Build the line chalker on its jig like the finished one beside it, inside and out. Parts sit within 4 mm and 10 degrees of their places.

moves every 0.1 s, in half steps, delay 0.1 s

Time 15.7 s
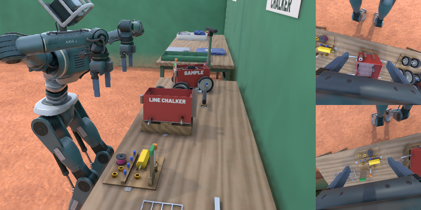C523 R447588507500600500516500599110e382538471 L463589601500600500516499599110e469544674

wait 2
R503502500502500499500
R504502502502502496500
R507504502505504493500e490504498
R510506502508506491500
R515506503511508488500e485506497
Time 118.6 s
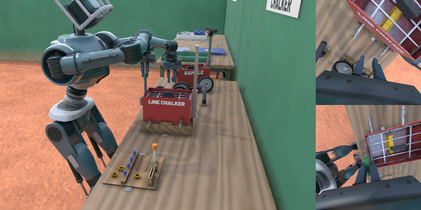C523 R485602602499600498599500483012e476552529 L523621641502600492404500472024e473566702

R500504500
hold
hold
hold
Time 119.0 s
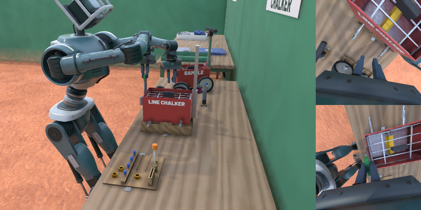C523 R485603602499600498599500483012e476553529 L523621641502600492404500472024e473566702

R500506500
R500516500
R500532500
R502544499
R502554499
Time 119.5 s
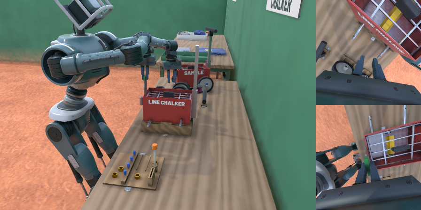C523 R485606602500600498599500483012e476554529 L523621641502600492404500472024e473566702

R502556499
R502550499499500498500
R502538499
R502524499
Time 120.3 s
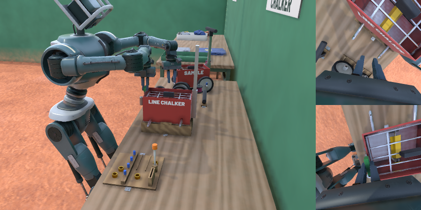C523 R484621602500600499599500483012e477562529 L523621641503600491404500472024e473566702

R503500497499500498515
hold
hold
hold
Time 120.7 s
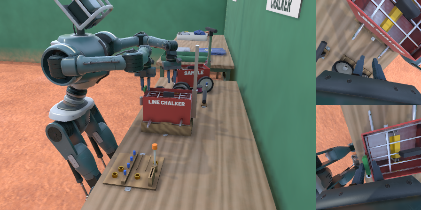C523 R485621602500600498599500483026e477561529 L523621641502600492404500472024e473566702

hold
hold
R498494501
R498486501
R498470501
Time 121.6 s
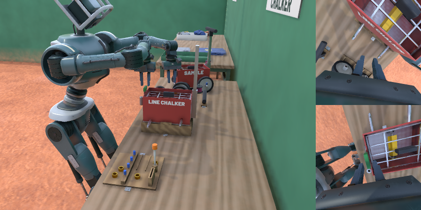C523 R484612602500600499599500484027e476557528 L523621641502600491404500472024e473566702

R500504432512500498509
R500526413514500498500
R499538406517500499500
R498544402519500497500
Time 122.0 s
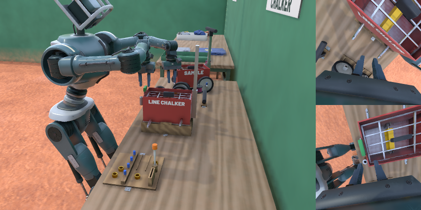C523 R485612588502600507599500483036e475559510 L523621641502600491404500472024e473566702

R500544401517500496500
R500544398517500496500
R500544401516500497500
R500544401516502497500
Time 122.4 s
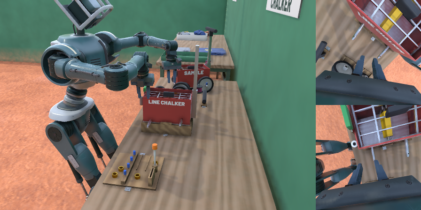C523 R484621568504598520599500484036e464568484 L523621641502600491404500472024e473566702

R500544398517500496500
R500544398517500496500
R500544398517500496500
R500544398516500497500
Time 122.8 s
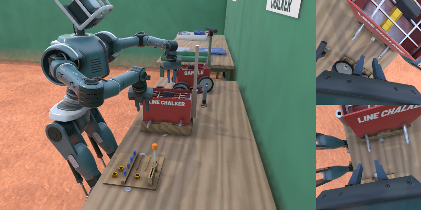C523 R483631545506594534599500483036e438577461 L523621641502600491404500472024e473566702

R500544398516500497500
R500542401516500497500e411500465
R500544398517500496500
R499542399517500496500
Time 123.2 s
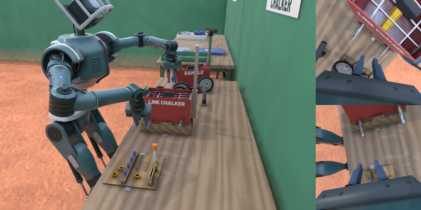C523 R483640525508588546599500483036e419578454 L523621641503600491404500472024e473565702

R497544398517500496500
R499542399516500497500
R499544396516500497500
R497544398516498497500
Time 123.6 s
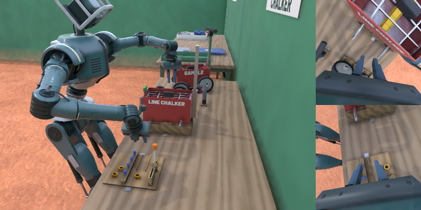C523 R483648507510582556599500483036e410579452 L523621641503600491404500472024e473565702

R497544400517498496500
R497540413515500496500
R498536426513500497500
R497530447
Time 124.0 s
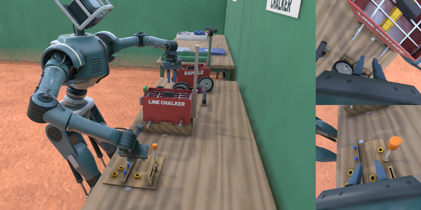C523 R482656487512574566599500483036e409583453 L523621641502600491404500472024e473565702

R500524466504500499500
R500516484
R500512494
R500508500
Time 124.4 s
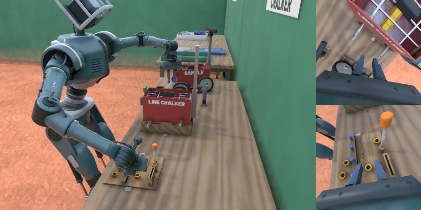C523 R482661478512571570599500483036e411587454 L523621641502600492404500472024e473565702

hold
hold
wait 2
R500504503500498500500
R498508507501498502500
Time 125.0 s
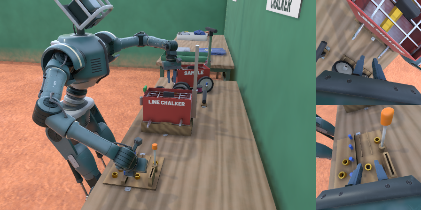C523 R482662478512571569599500483036e411587454 L523621641502600492404500472024e473565702

R495516510
R495522510501498502500e508504504
R496528508
R499530508
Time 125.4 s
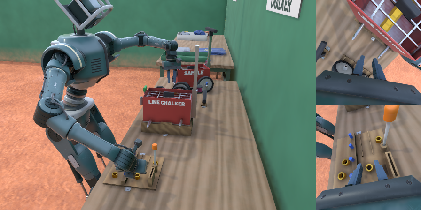C523 R481665480510571570599501484036e412588455 L523621641503600492404500472024e473565702

R498528504
R498522501
R500514500
hold
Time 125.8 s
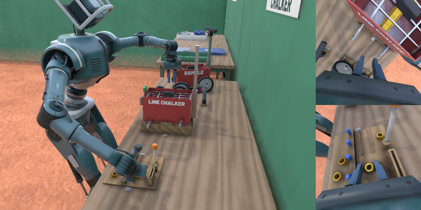C523 R481671481510570570599501485036e414591456 L523621641502600492404500472024e473565702

hold
R500502500500500500464
hold
hold
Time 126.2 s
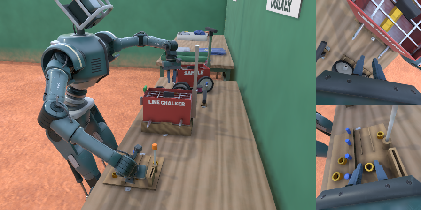C523 R480671481510570571599501485030e415591456 L523621641503600491404500472024e473565702

hold
hold
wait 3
R503498500
R503492500
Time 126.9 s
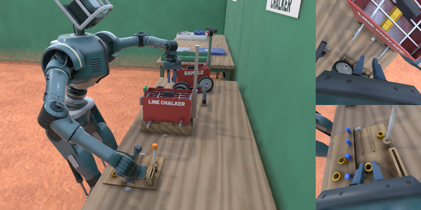C523 R481671481510570571599501485023e415591456 L523621641503600491404500472024e473565702

R500478500
R500462500
R501450502500502500500
R504446505498506501500
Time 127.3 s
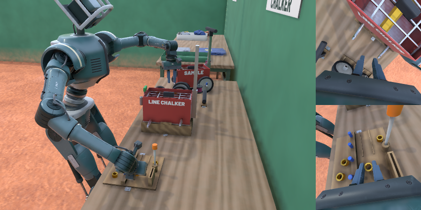C523 R481666481510570570599501485023e413589455 L523621641502600492404500472024e473565702

R507452512494518505500
R509464524488530507500
R513478534481542511500
R515490540478550514500
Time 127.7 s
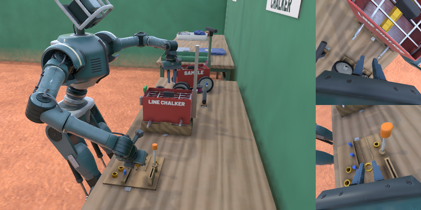C523 R482657484518576563595503469023e407582452 L523621641502600492404500472024e473565702

R516496541480554514500
R516496541480554514500
R514498541480554514500
R514498541482552515500
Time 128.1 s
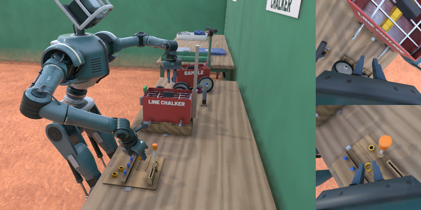C523 R486657493529587540577504436023e404578451 L523621641502600492404500472024e473565702

R512500539484552519500
R514498541484558521500e562510511
R515500542485560526500e577512516
R519500541489560527500e586516524
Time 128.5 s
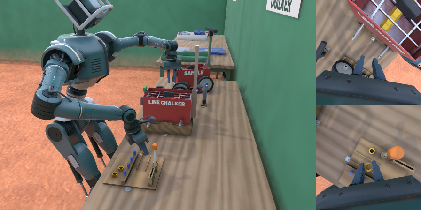C523 R488656501528595517547502412023e412579452 L523621641502600492404500472024e473565702

R522502539493560529500e590518532
R528500536497560531500
R531500537500560531500
R534500537503560531500
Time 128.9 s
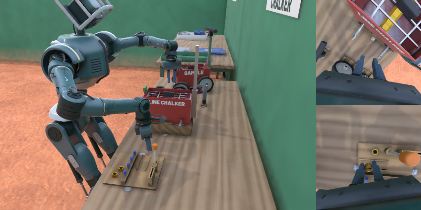C523 R493657509511599503506502400023e430583459 L523621641502600492404500472024e473566702

R532500538506560529500
R534500540510560528500
R535500541515558527500
R536498543518558527500
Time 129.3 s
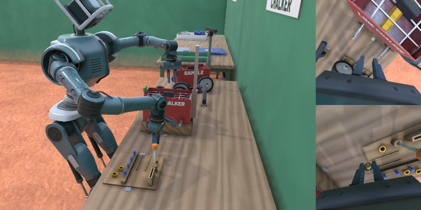C523 R500656517491599507463503407023e445586468 L523621641503600492404500472024e473565702

R536498543518558524500
R536498543518558524500
R537498544519558523500
R540498545522558520500
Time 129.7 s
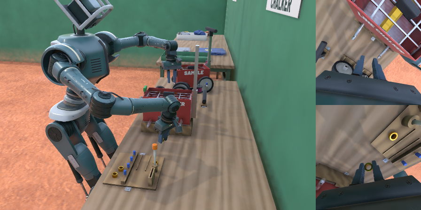C523 R508656526480595525427503431023e453590477 L523621641503600492404500472024e473566702

R543498545526558515500
R545496544529558510500
R546494542531558508500
R547496544532558507500
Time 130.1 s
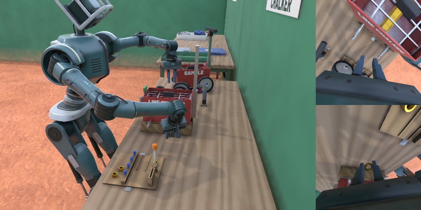C523 R518655536488584552404504473023e455595483 L523621641503600492404500472024e473566702

R548496541529556507500
R544496536525552505500
R534494531521540503500
R525496526515528503500
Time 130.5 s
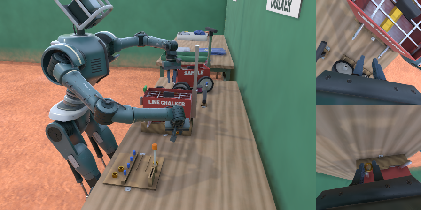C523 R526655544505574567400502506023e454599484 L523621641502600492404500472024e473566702

R517498520508516501500
R507500515503506500500
R501500510
R500500506500500500500
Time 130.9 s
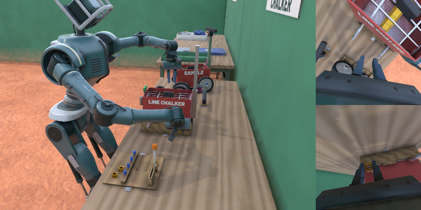C523 R529654548512571570401500516023e453602485 L523621641502600492404500472024e473566702

hold
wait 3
R500500503
R501498504500498500500
R502498509
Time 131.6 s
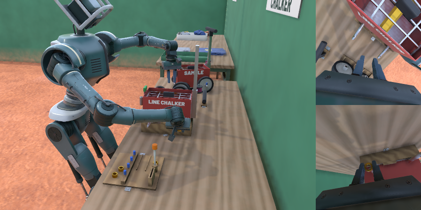C523 R529654548512571570401500517023e453602485 L523621641502600492404500472024e473566702

R502498512498498501500
R502500514498498501500
R500500516497498500500
R501500520
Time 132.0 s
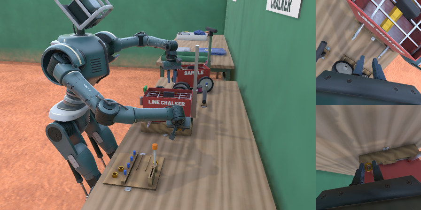C523 R529654551510571569401500515023e455601487 L523621641502600492404500472024e473566702

R503498526
R506500532
R505500540
R506500547
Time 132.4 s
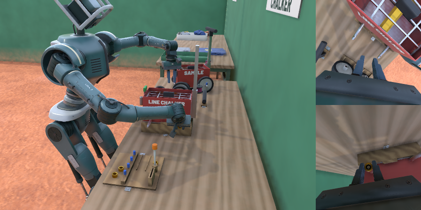C523 R530654556510572569401500514023e457601489 L523621641502600492404500472024e473566702

R507500552
R507500555
R505500553501498502500
R503500544
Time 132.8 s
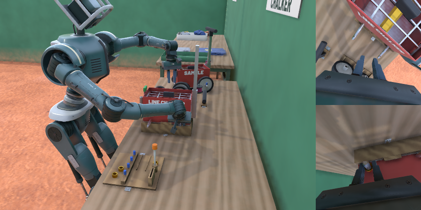C523 R532654566511572569401501515023e460602495 L523621641502600492404500472024e473566702

R501500536
R499502524
R497502515
hold
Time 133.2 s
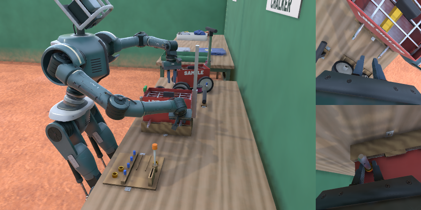C523 R533654573510572569401500515023e462602500 L523621641502600492404500472024e473566702

hold
hold
R500500500500500500500
hold
hold
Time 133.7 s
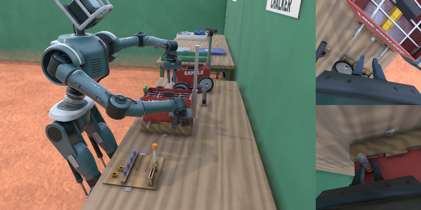C523 R533654574510572569401500515023e463602500 L523621641502600492404500472024e473566702

hold
R499500498500500500516
hold
hold
hold
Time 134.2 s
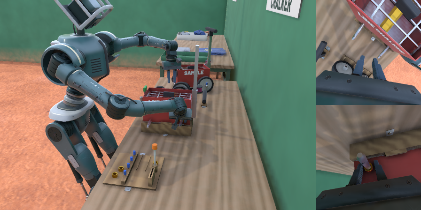C523 R533654574510572569401500515038e463602500 L523621641502600492404500472024e473566702

hold
hold
R497496497
R495490491500498500500
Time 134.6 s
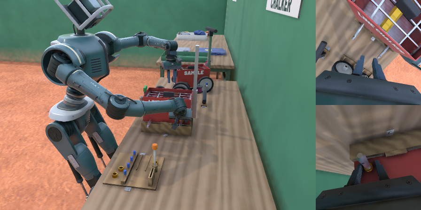C523 R533654574510572569401500515039e463602500 L523621641502600492404500472024e473566702

R493478480
R494468468500498500500
R489460457497492500500
R481462453494482500500
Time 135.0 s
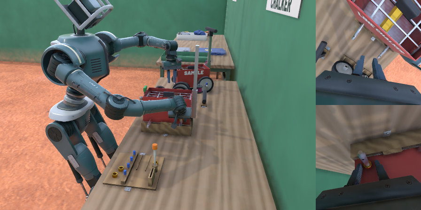C523 R532650570510572569401500514039e462600496 L523621641502600491404500472024e473566702

R472472451490468501500
R464484452486456499500
R460496455483446496500
R455502456481440493500
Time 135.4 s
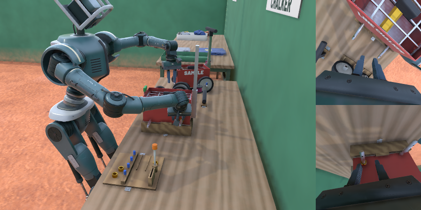C523 R526644560496576565400501493039e462595491 L523621641502600492404500472024e473566702

R454504458479436491500
R457504455479436491500
R458504454481436490500
R458504454483436489500
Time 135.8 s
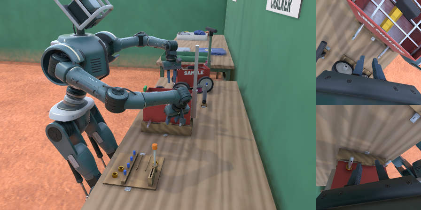C523 R516645549474586544416502445039e464589492 L523621641502600492404500472024e473566702

R460502453484436487500
R461502454487438485500
R464502454492438481500
R465504456493436480500
